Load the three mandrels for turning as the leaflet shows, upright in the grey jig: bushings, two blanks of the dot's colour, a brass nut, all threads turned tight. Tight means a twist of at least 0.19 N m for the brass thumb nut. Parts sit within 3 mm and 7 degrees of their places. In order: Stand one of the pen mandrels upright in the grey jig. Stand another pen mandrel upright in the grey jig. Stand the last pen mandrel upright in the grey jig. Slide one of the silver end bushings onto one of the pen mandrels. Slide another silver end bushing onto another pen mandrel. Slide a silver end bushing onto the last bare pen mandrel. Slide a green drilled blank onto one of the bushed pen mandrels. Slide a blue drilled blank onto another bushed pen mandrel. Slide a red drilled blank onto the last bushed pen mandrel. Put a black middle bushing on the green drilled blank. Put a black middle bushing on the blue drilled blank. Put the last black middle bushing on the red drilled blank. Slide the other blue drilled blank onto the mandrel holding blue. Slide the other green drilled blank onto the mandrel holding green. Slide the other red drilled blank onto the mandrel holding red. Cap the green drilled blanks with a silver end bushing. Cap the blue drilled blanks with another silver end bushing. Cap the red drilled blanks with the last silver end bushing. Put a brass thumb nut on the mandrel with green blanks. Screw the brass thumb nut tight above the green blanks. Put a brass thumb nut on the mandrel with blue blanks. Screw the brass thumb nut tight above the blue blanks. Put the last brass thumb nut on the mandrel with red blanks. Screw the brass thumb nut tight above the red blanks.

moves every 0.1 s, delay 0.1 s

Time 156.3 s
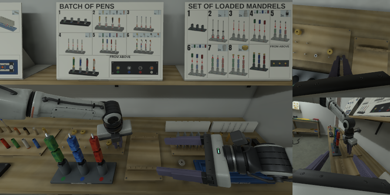C531 R516590318411534529531500595099e626522263 L470628356493596526597500525011e417530302 E504531

hold
hold
L499487499
L497472498
L489461492
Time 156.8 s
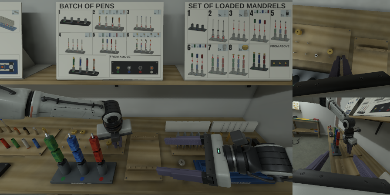C531 R516590318411534529531500595099e626522263 L469626356493596527597500525010e416529301 E504531

L482455485e476474484
L478452480e473471479
L477451478
L477450477
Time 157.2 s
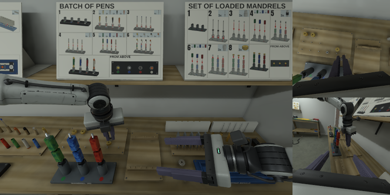C531 R516590318411534529531500595099e626522263 L464610352494596527597499525010e406519294 E504531

L478450476
L478451475e477481472
L477453474
L476459474
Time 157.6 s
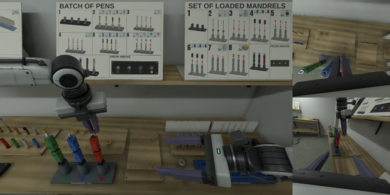C531 R516590318411534529531500595099e626522263 L454588342494596527597499525010e394511282 E504531

L475467475
L478479479
L483491484
L491498491
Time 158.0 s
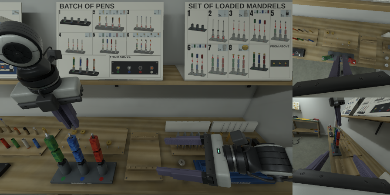C531 R516590318411534529531500595099e626522263 L443571330494596527597499525010e384510271 E504531

hold
L500500500
hold
hold
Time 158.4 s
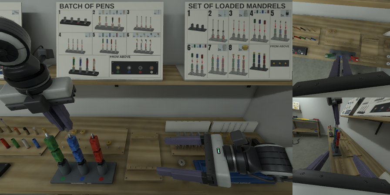C531 R516590318411534529531500595099e625522263 L441570328493596527597500525010e382510268 E504531

L499503500
L499507500
L500509500
L500508500
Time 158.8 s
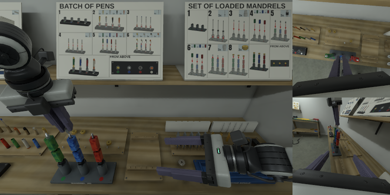C531 R516590318411534529531500595099e626522263 L440572328493596527597500525010e382511268 E504531

hold
L500501500
hold
hold
L500508500
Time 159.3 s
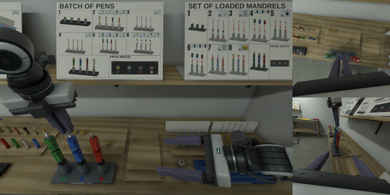C531 R516590318411534529531500595099e626522263 L440574328493596527597500525010e382512269 E504531

L500515500
L500515500
L500511500e500501500
L500507500
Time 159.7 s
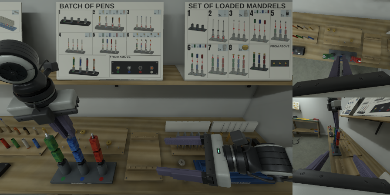C531 R516590318411534529531500595099e626522263 L440579328493596526597500525010e382513269 E504531

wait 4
L500501500500500500512
hold
hold
hold
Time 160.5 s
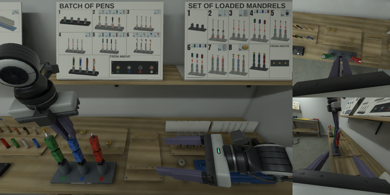C531 R516589318411534529531500595099e626522263 L440580328493596527597500525019e382513269 E504531

hold
L500499500
L500493500
L500483500
L498483505500497500500
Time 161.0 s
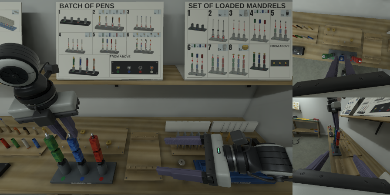C531 R516589318411534529531500595099e626522263 L440579328493596527597500525022e382513269 E504531

L496493514500493501500
L496508524500488501500
L498521533500482500500
L502530537500478500500e526499530
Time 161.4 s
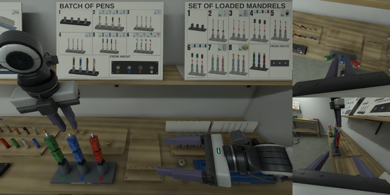C531 R516589318411534530531500595099e626522263 L439576334490596526594500535022e385511272 E504531

L507538535501474500500e532501534
L509542530501473500500e533508534
L509544524501475500500e531514530
L506545519501479500500e525518524
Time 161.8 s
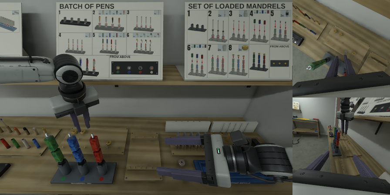C531 R516590318411534530531500595099e625523263 L441592348481596520574501567022e398513287 E504531

L501545516501483500500e519521519
L498539512501487499500e513520514
L498531507501492499500e508514508
L498520503501496500500e504509504
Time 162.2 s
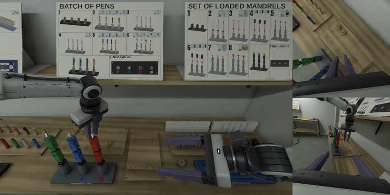C531 R516590318411534530531500595099e626522263 L442611355476596514554501584022e408521296 E504531

L499509501
hold
hold
hold
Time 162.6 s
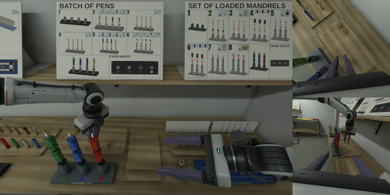C531 R516589318411534529531500595099e626522263 L442616356476596514551500586022e409523297 E504531

hold
L500509500
L500519500
L500523500
L500521501
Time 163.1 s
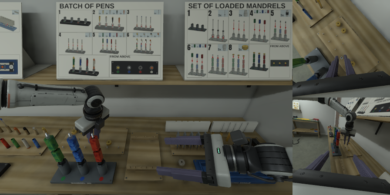C531 R516589318411534529531500595099e626522263 L442618356476596514551500586022e409526298 E504531

L500517500
L500514500500500500478
L500508500
hold
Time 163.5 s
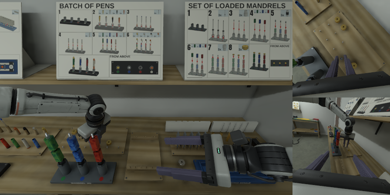C531 R516589318411534529531500595099e626522263 L442627356476596514551501586022e411530299 E504531

hold
hold
hold
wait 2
L501487500
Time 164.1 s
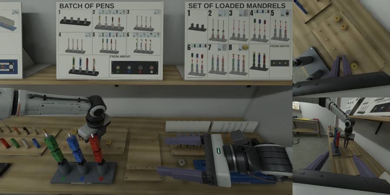C531 R516589318411534529531500595099e626522263 L442628356476596514551500586010e411530299 E504531

L502473499e496483495
L508461494500502499500e496476494
L514454488500503500500
L516450484500504500500
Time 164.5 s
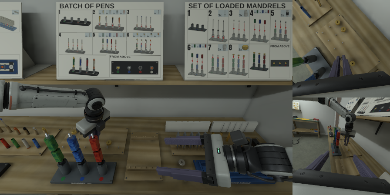C531 R516590318411534529531500595099e626522263 L443618355477596514552500586010e409524297 E504531

L515450480499506500500
L513450478499507500500e494474487
L512451476499507500500e495474486
L511452473499507500500e494476485
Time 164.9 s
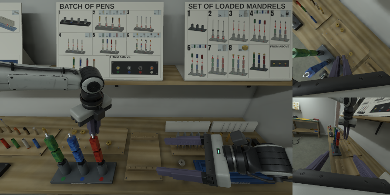C531 R516590318411534529531500595099e626523263 L449599348478596517558499582010e406513292 E504531

L511454471499507501500e495478485
L512460472499507501500e497481487
L512467473499507500500e498485489
L511480477499505500500e499489492
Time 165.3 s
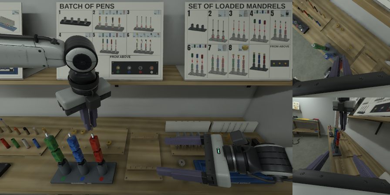C531 R516590318411534529531500595099e626522263 L454578337479596519566499575010e404503286 E504531

L509491482499503500500
L506497491
hold
L500500500
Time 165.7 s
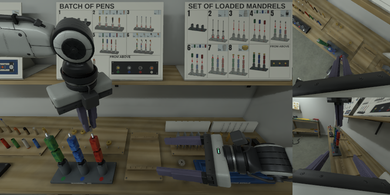C531 R516590318411534529531500595099e625522263 L459570328481596520571500570010e403500283 E504531

hold
hold
L500504500
L500508499
L500509499
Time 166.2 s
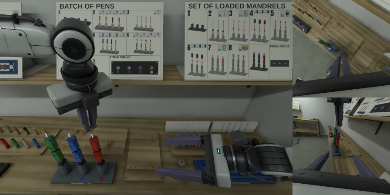C531 R516590318411534529531500595099e626522263 L459571327481596520571500570010e403500283 E504531

L500508500
hold
hold
L500500500
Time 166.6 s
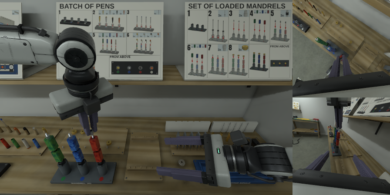C531 R516590318411534529531500595099e626522263 L459574327481596520571500570010e403501284 E504531

hold
L500501500
L500507500
L500514500
L500515500
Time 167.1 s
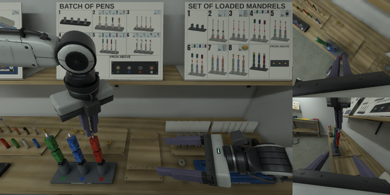C531 R516590318411534529531500595099e626522263 L459576327481596520571500570010e403502284 E504531

L500512500
L500506500
L500502499
hold
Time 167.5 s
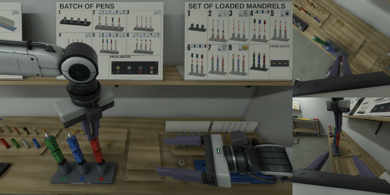C531 R516590318411534529531500595099e626522263 L459580327481596520571500570010e403504286 E504531

L500501500
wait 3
L500501500500500500512
hold
hold
